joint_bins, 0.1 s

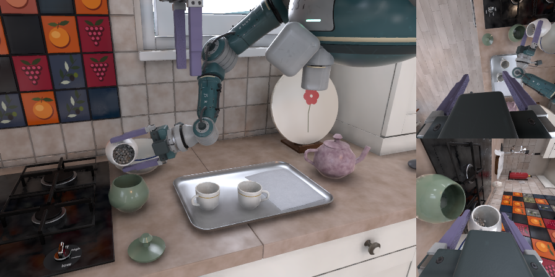R joints 51 30 -114 73 -22 -75 48, 468 -261 137, 89 -34 -29, 25 -13 96, 73. L joints 90 -2 -64 71 80 -114 71, 349 -18 388, 0 0 -100, 0 -100 0, 80. Torso joints 820. Camera 481 477 449, -30 -88 -36, -95 32 0

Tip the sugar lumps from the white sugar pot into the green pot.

128 123 125 123 129 127 116 202 128 128 128 128 128 128 128 255 128
